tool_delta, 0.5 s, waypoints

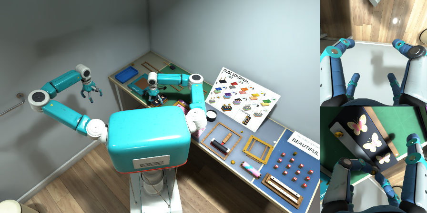R -56 1137 999, 0 100 0, -57 0 -82, 12, tips 0 -13 111, 79 0 121, 0 12 111, -75 0 122. L -463 987 903, 0 100 -1, 13 -1 -99, 93, tips 0 53 123, 53 0 124, 0 -53 123, -54 0 123. Base. Camera 1194, 0 77 63, 100 1 0

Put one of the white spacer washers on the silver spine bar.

R500500503500500500488t500506496i500500500m500492495r500500500 L500500500500500500499t500500500i500500500m500500500 B500500500
